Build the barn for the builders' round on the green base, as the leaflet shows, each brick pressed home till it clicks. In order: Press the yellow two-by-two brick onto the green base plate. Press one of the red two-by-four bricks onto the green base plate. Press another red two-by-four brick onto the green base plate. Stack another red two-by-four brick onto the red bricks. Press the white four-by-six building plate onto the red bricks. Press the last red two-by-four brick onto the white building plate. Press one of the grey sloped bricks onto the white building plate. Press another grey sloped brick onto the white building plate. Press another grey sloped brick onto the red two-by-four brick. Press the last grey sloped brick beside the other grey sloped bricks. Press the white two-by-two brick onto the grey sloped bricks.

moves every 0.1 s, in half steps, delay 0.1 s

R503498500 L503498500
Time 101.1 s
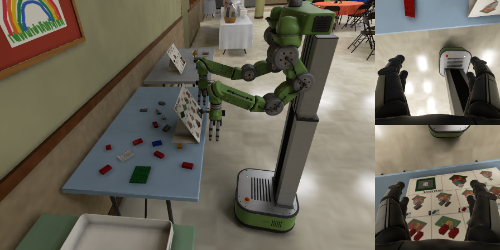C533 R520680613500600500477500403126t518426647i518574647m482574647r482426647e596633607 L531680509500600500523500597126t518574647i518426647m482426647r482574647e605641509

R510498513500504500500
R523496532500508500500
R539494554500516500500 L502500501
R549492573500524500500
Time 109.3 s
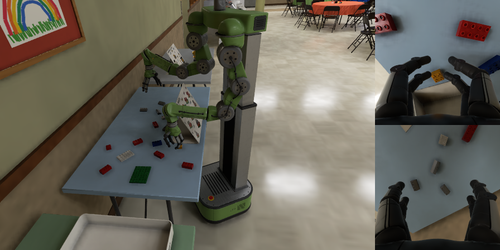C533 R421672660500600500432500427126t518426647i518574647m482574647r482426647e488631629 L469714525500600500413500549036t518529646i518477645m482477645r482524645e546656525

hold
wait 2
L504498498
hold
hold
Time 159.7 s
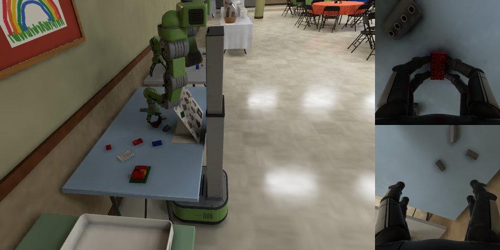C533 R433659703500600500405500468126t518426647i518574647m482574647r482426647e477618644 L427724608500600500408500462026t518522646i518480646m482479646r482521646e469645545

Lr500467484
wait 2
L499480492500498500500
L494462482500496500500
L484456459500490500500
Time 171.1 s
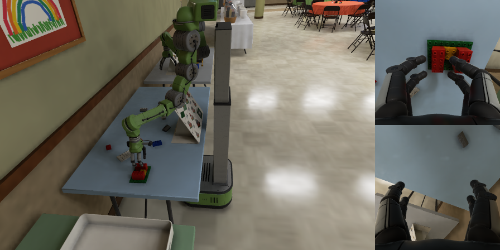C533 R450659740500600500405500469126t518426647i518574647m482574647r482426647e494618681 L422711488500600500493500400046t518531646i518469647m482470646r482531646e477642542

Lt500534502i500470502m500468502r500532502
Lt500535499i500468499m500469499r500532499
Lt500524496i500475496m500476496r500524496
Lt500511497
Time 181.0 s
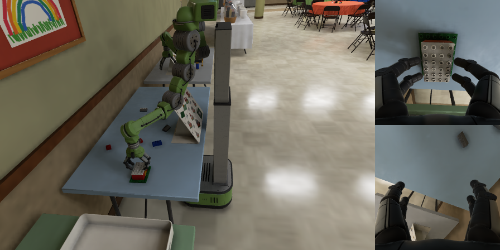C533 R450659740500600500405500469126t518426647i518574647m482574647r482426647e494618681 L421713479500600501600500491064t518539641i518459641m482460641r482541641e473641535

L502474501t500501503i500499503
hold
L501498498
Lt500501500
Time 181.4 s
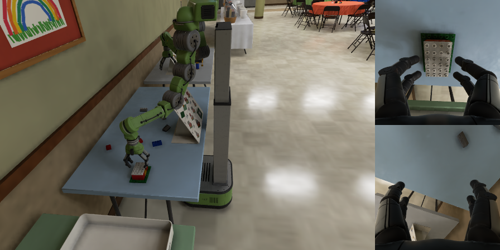C533 R450659740500600500405500469126t518426647i518574647m482574647r482426647e494618681 L421709479500600501600500491069t518542645i518457645m482457646r482543645e473641536

hold
hold
Lt500502500i500498500m500498500r500501500
Lt500510503i500491502m500491502r500509502
Lt500517504i500480503m500480503r500520503
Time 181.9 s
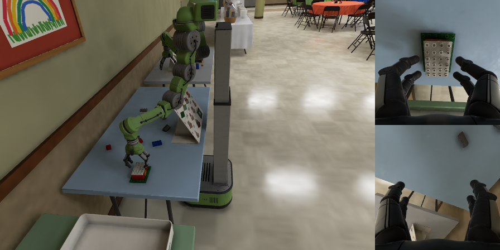C533 R450659740500600500405500469126t518426647i518574647m482574647r482426647e494618681 L421709479500600501600500491072t518544645i518456646m482456646r482544646e473640536

Lt500525501i500474501m500475501r500526501
Lt500520499i500479499m500479499r500521499
Lt500511498m500488498
Lt500506499
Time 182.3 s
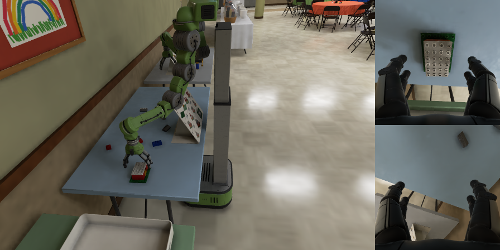C533 R450659740500600500405500469126t518426647i518574647m482574647r482426647e494618681 L421709479500600501600500491126t518571648i518428647m482429647r482571647e473640536

hold
Lt500501500
L498500512500502500500t500490500i500506500m500505500r500495500
L495500532500506500500t500487500i500511500m500511500r500489500
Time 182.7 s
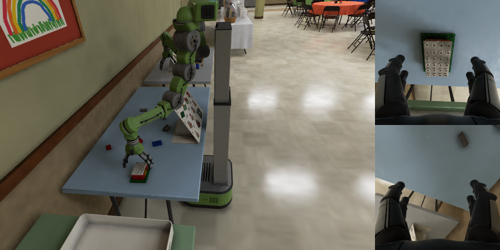C533 R450659740500600500405500469126t518426647i518574647m482574647r482426647e494618681 L421709479500600501600500491126t518574647i518426647m482427647r482574647e473640536

L490500554500512500500i500511500m500511500r500489500
L485502573500520500500t500492499i500510499m500511499r500489499
L480500586500526500500t500494500i500511500m500511500r500489500
L477502599500530500500t500495500i500511500m500511500r500489500
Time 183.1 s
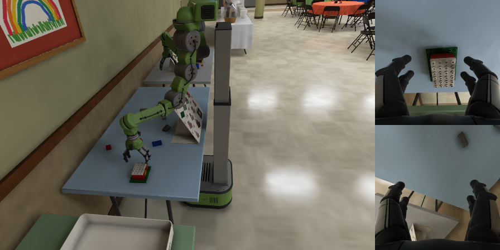C533 R450659740500600500405500469126t518426647i518574647m482574647r482426647e494618681 L418709492500600500598500479102t518559647i518441647m482441647r482559647e475643542

L478502605500534500500t500495500i500512500m500512500r500488500
L478502605502538501500t500493500i500511500m500511500r500489500
L476502604502538501500t500492500i500511500m500512500r500488500
L476502604502540501500t500492500i500512500m500511500r500489500
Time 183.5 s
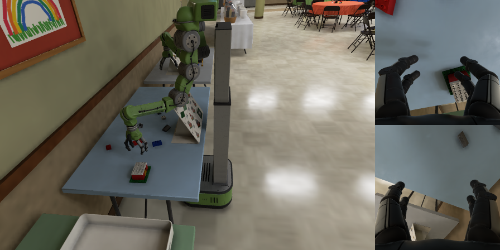C533 R450659740500600500405500469126t518426647i518574647m482574647r482426647e494618681 L412710516500600500589500454081t518552647i518455647m482455647r482545647e480645552

L476504604502540501500t500492500i500505500m500505500r500495500
L476504604502538501500t500491500i500505500m500504500r500496500
L478506598502532501500t500491500
L480510589502528501500t500499499i500505499m500505499r500495499
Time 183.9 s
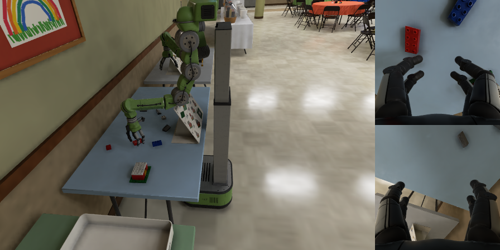C533 R450659740500600500405500469126t518426647i518574647m482574647r482426647e494618681 L407710539500600499571499430061t518541647i518463647m482463647r482537647e482646557

L481516575503524500500t500496499i500510498m500510498r500490498
L485522557503518500500t500499500i500501500m500501500r500499500
L493528538502512501500t500494500i500503500m500503500r500497500
L496528517502508501500t500498500i500495501m500495501r500505501
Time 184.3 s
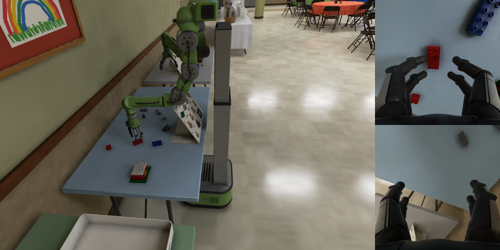C533 R450659740500600500405500469126t518426647i518574647m482574647r482426647e494618681 L403715554500600499559499419052t518537646i518469646m482469646r482531646e480646560

L501522506502506501500t500499500
hold
L501502498
hold
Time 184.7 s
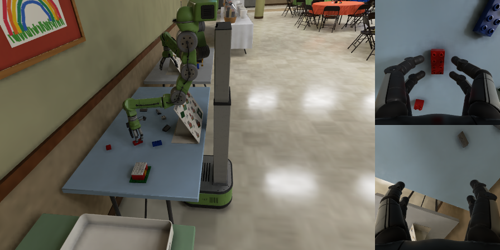C533 R450659740500600500405500469126t518426647i518574647m482574647r482426647e494618681 L402719556500600500556500417053t518535646i518465647m482465647r482535647e479646561

hold
hold
L501510498500498500500t500498500i500503500m500503500r500497500
L501520498t500495500i500505500m500505500r500495500
L501522498i500505500m500505500r500495500
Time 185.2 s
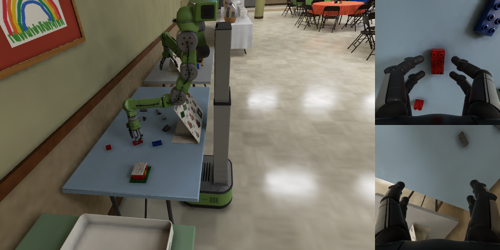C533 R450659740500600500405500469126t518426647i518574647m482574647r482426647e494618681 L402720556500600500557500418053t518534646i518466647m482465647r482535647e479646561

L501520498t500495500i500505500m500505500r500495500
L501512498t500495500i500505500m500505500r500495500
Lt500495500i500505500m500505500r500495500
Lt500495500i500505500m500505500r500495500
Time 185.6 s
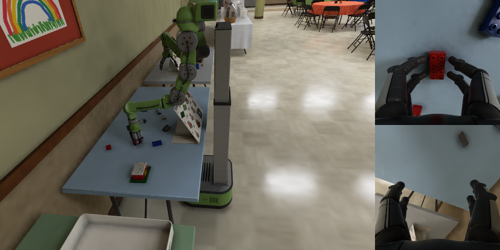C533 R450659740500600500405500469126t518426647i518574647m482574647r482426647e494618681 L402724555500600500557500418040t518528646i518472647m482471647r482529647e478647560

Lt500495500i500505500m500505500r500495500
Lt500495500i500505500m500505500r500495500
Lt500495500i500505500m500505500r500495500
L503500500t500499500i500502500m500501500r500499500
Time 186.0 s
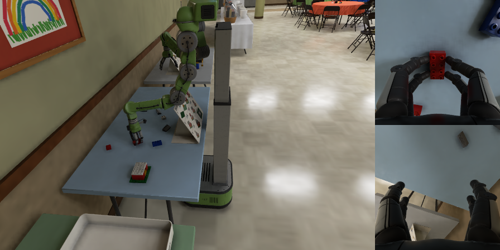C533 R450659740500600500405500469126t518426647i518574647m482574647r482426647e494618681 L402724555500600500557500418030t518522647i518477647m482477647r482523647e478647560

Lt500491497i500515495m500514495r500486495
Lt500481492i500528488m500527488r500473488
Lt500475488i500536481m500535482r500465482
L501496498i500535482m500534483r500466483
L501480496
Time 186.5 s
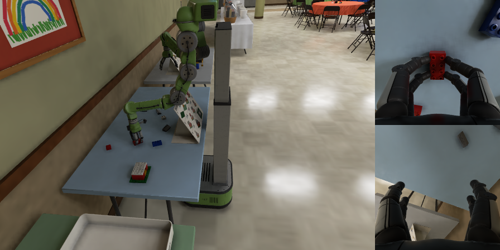C533 R450659740500600500405500469126t518426647i518574647m482574647r482426647e494618681 L402724555500600500557500418025t518520646i518479646m482479646r482521646e478647561

L503462490500502500500r500467484
L509452469500508500500
L515450443500514500500
L522460418500520500500
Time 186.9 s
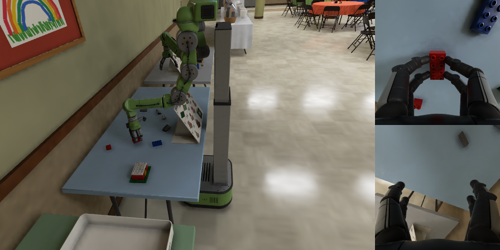C533 R450659740500600500405500469126t518426647i518574647m482574647r482426647e494618681 L403717552499600500555500416025t518520646i518479646m482479646r482520646e480646560

L524472399498526499500
L526482390500530497500
L529488387500532497500
L529490387498532499500
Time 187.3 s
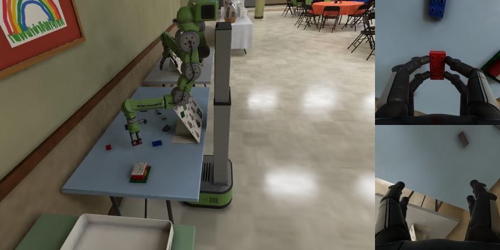C533 R450659740500600500405500469126t518426647i518574647m482574647r482426647e494618681 L408710532500600500538500408025t518520646i518479646m482479646r482520646e481645556

L529490387497532500500
L529490387497534500500
L527490389498532499500
L525490395498528499500
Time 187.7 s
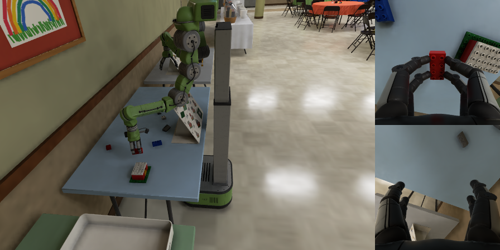C533 R450659740500600500405500469126t518426647i518574647m482574647r482426647e494618681 L414708507500600500514500401025t518520646i518479646m482479646r482520646e479644550

L524492406498524499500
L521494419497518500500
L518498435497512500500
L515504453498510499500
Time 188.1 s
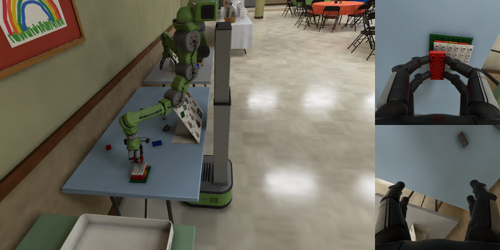C533 R450659740500600500405500469126t518426647i518574647m482574647r482426647e494618681 L419707487500600501496501400025t518520646i518479646m482479646r482520646e475641540

L508508471500506500500
L504504485
L502500497
hold
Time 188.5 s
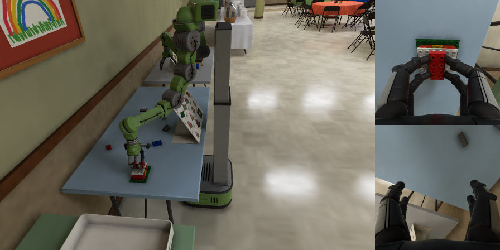C533 R450659740500600500405500469126t518426647i518574647m482574647r482426647e494618681 L421708479500600501491501400025t518520646i518479646m482479646r482520646e473639535

hold
L502500501498502499500
L503502502
L503504502
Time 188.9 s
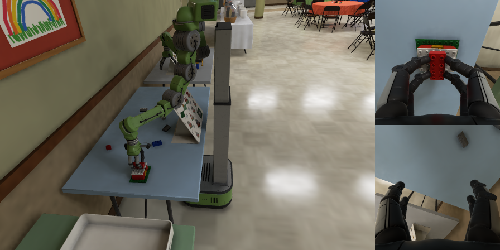C533 R450659740500600500405500469126t518426647i518574647m482574647r482426647e494618681 L421708479500600500490500400025t518520646i518479646m482479646r482520646e473639536

L502506501
L503508500
L503510500
L502508501
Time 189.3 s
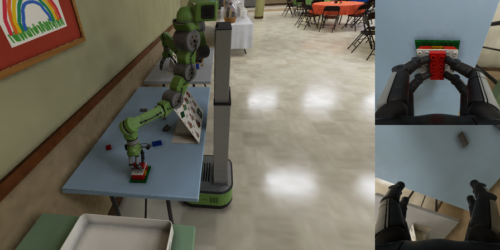C533 R450659740500600500405500469126t518426647i518574647m482574647r482426647e494618681 L421710479501600500490500401025t518520646i518479646m482479646r482520646e473639536

L502508501500500503500
L503514502
L505520504
L505524504501500498500
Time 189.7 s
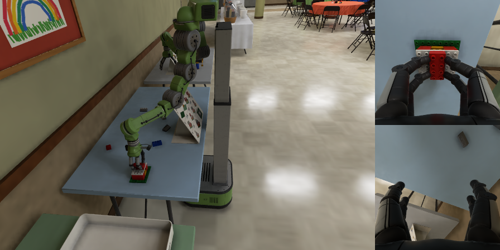C533 R450659741500600500405500469126t518426647i518574647m482574647r482426647e494618681 L421711479499600499490499401025t518520646i518479646m482479646r482520646e473639536

L506528505
L506530505
hold
L505520504
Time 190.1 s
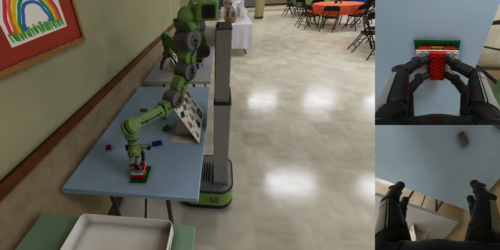C533 R450659741500600500405500469126t518426647i518574647m482574647r482426647e494618681 L421711479499600499490499401025t518520645i518479645m482480645r482520646e473639536

L502512501
L502510501
hold
hold
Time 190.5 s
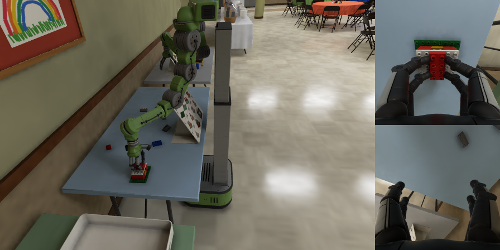C533 R450659740500600500405500469126t518426647i518574647m482574647r482426647e494618681 L421711479500600499490499401025t518520645i518479645m482479645r482520646e473640536

hold
L502498501
L502490501
L501488498
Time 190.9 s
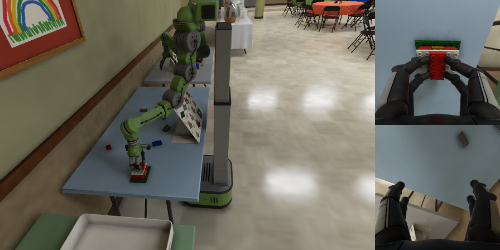C533 R450659740500600500405500469126t518426647i518574647m482574647r482426647e494618681 L421710480500600500490500401025t518520645i518479646m482479645r482520646e473640536

hold
hold
hold
hold
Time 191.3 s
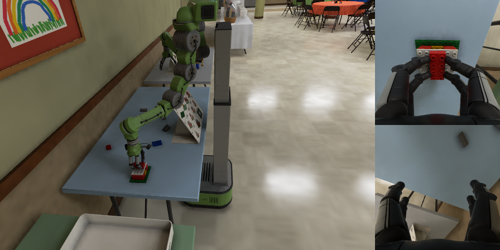C533 R450659740500600500405500469126t518426647i518574647m482574647r482426647e494618681 L421709479500600500490500401025t518520645i518479646m482479645r482520646e473639536

hold
L500500500
L500502500
L502506501
L503510502
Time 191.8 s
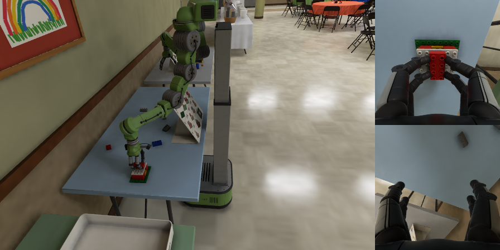C533 R450659740500600500405500469126t518426647i518574647m482574647r482426647e494618681 L421709479500600500490500401025t518520645i518479646m482479645r482520646e473639536

L502510501
L502508501
L503514502
L503518502
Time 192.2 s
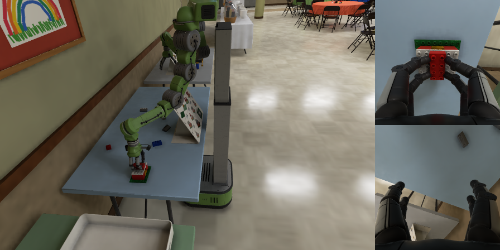C533 R450659740500600500405500469126t518426647i518574647m482574647r482426647e494618681 L421711480500600500490500401025t518520645i518479646m482479645r482520646e473639536

L505524504
L506528505
L506528505
hold
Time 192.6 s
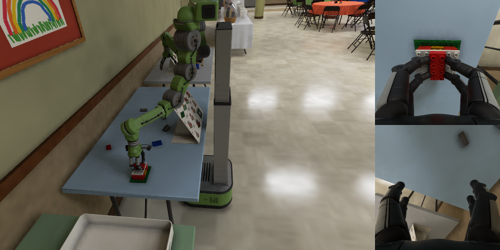C533 R450659741500600500405500469126t518426647i518574647m482574647r482426647e494618681 L421712480499600499490499401025t518520645i518479645m482480645r482521646e473640536

L505514504
L503506502
L502504501
hold
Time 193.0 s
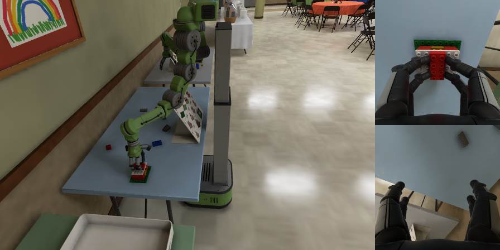C533 R450659740500600500405500469126t518426647i518574647m482574647r482426647e494618681 L421712480500600500490500400025t518520645i518479646m482479645r482520646e473640536

hold
L502502501t500482493i500526489m500526489r500474489
L503500500t500494498i500509497m500509497r500491497
L503498500t500501500i500499500m500499500r500500501
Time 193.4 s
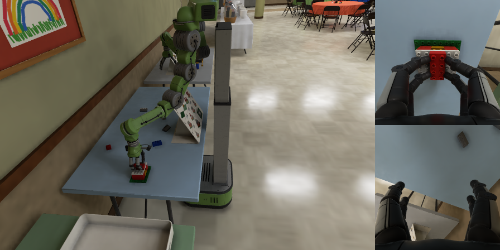C533 R450659740500600500405500469126t518426647i518574647m482574647r482426647e494618681 L421712480500600500490500401025t518520646i518479646m482479646r482521646e473640536

L503494500t500501500m500499500r500501500
L502484501t500501500i500499500m500499500r500501500
L502470501t500502500i500499500m500499500r500502500
L501460508500504500500t500506500i500495500m500495500r500506500
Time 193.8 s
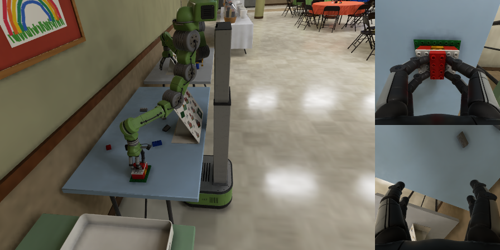C533 R450659740500600500405500469126t518426647i518574647m482574647r482426647e494618681 L421709480500600500490500401030t518523646i518476646m482477646r482523646e473640536

L498456522500510500500t500509500i500491500m500491500r500510500
L493466551500520500500r500508500
L486478578500526500500
L483492599501532498500t500502500
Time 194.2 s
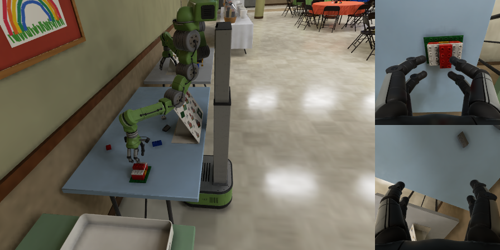C533 R450659740500600500405500469126t518426647i518574647m482574647r482426647e494618681 L420701488500600499479499402047t518531646i518469646m482469646r482532646e475640540

L479502609501538498500
L480508612501542498500
L481510610502544501500
L481512610502546501500
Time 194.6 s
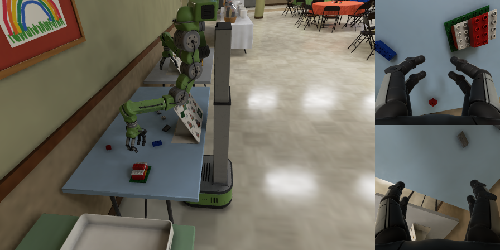C533 R450659740500600500405500469126t518426647i518574647m482574647r482426647e494618681 L415702512501600499452499412049t518533646i518468646m482468646r482532646e480642551

L480512612503548500500
L478510611503550500500
L480512612503550500500
L480512612502552501500
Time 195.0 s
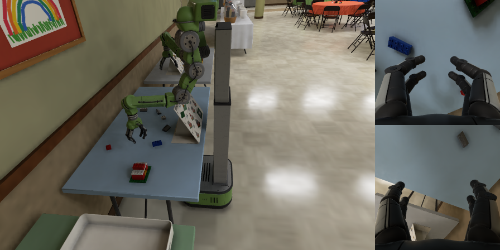C533 R450659740500600500405500469126t518426647i518574647m482574647r482426647e494618681 L410704536501600499423500436049t518533646i518468646m482468646r482532646e484643558

L483512612502554501500
L487510612503554500500
L491510613503556500500
L500510612504556501500
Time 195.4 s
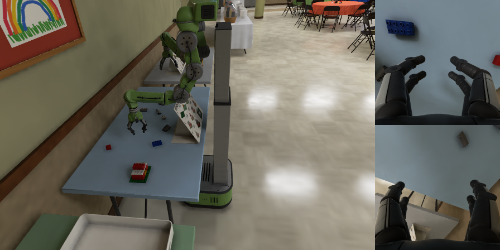C533 R450659740500600500405500469126t518426647i518574647m482574647r482426647e494618681 L406707562501600498404500472049t518533646i518468646m482468646r482532646e484644561

L508510612504556501500
L517512613502556501500
L524512611502554501500
L528510609503554500500
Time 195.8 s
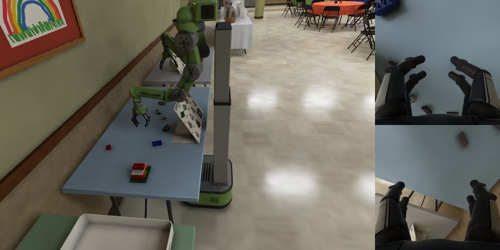C533 R450659740500600500405500469126t518426647i518574647m482574647r482426647e494618681 L409709587500600498401500515049t518533646i518468646m482468646r482533646e483644565

L532510607503554500500
L533510609503552500500
L535510607503550500500
L535510607503548500500
